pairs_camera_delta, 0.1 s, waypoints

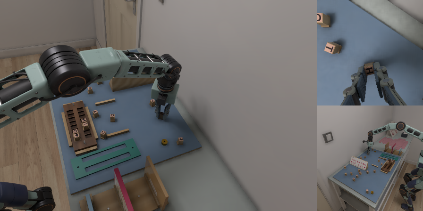R 13 36 991, -7 59 80, 95 28 -12, 17. Base. Camera 781, 11 -69 -72

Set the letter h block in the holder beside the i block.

position x=+1 y=-4 z=-4 rotation rx=-0.1 ry=-0.4 rz=-0.1 grip=-6 | base forward=+0 left=+0 turn_left=+0.0
